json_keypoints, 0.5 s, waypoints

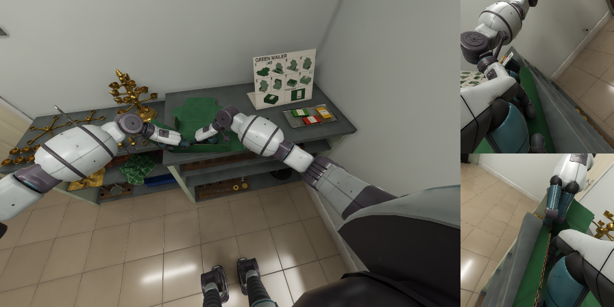R 667 -7 2, 4 3 -100, 26 97 4, 30, tips 25 26 133, 24 99 135, 8 54 93. L 657 132 57, 25 -6 -97, 16 99 -2, 19, tips 24 -31 133, 26 -86 135, 9 -54 93. Base. Camera 143 -16 693, 54 -14 -83, -24 -97 0
{"right": {"points": [662.1, -10.9, 122.2, 660.7, -31.4, 1.4, 673.6, 16.6, 3.4], "thumb": [25.1, 26.2, 132.5], "index": [23.5, 98.7, 135.4], "middle": [8.4, 53.8, 92.6]}, "left": {"points": [627.6, 139.4, 173.5, 660.3, 151.1, 57.1, 654.1, 113.1, 57.9], "thumb": [24.4, -31.0, 132.8], "index": [25.6, -85.5, 134.9], "middle": [8.7, -54.4, 92.9]}, "base": [0.0, 0.0, 0.000]}

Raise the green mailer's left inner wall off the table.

{"right": {"points": [664.2, -13.8, 106.5, 661.9, -36.4, -13.4, 673.8, 6.6, -13.4], "thumb": [23.9, 25.2, 133.5], "index": [24.9, 84.6, 137.0], "middle": [8.5, 53.9, 92.7]}, "left": {"points": [627.9, 139.4, 174.8, 660.4, 151.5, 58.3, 654.3, 113.4, 59.0], "thumb": [24.5, -30.9, 132.9], "index": [25.5, -85.2, 134.9], "middle": [8.7, -54.4, 93.0]}, "base": [0.0, -0.1, 0.000]}
